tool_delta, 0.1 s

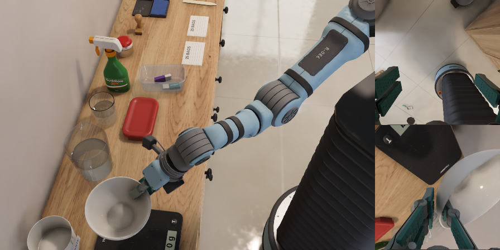R -129 818 406, -57 82 -2, -62 -45 -65, 12. L 261 837 59, 0 100 0, -61 0 79, 120. Camera 991, -1 80 59, 100 2 0

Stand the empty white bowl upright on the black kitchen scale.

R507493513499500500488 L500499517500500500500
